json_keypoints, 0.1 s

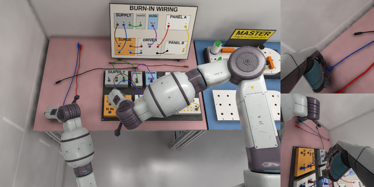R 607 94 227, 26 -42 -87, 85 52 0, 33, tips 21 31 153, 34 84 155, 9 85 155. L 686 458 -7, 0 1 -100, -44 -90 -1, 0, tips 24 -43 133, 27 -71 135, 9 -54 92. Base. Camera 216 198 1201, 38 -18 -91, -28 -96 7
{"right": {"points": [576.2, 144.6, 331.6, 584.7, 80.3, 227.3, 629.6, 107.6, 227.4], "thumb": [21.3, 31.5, 153.3], "index": [33.9, 84.3, 154.8], "middle": [8.9, 84.7, 154.6]}, "left": {"points": [686.2, 457.2, 112.8, 681.5, 449.5, -7.3, 690.4, 467.4, -7.1], "thumb": [24.0, -42.9, 133.1], "index": [27.2, -71.3, 134.9], "middle": [8.8, -54.2, 92.3]}, "base": [0.0, 0.0, 0.000]}

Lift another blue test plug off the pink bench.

{"right": {"points": [576.6, 145.0, 331.4, 584.9, 80.6, 227.1, 630.1, 108.0, 227.2], "thumb": [21.5, 30.7, 153.3], "index": [33.8, 84.4, 154.8], "middle": [8.8, 84.7, 154.9]}, "left": {"points": [686.6, 456.2, 110.0, 681.5, 448.3, -10.0, 690.3, 466.3, -9.9], "thumb": [26.0, -54.9, 127.1], "index": [29.2, -61.3, 128.9], "middle": [8.8, -54.1, 88.5]}}
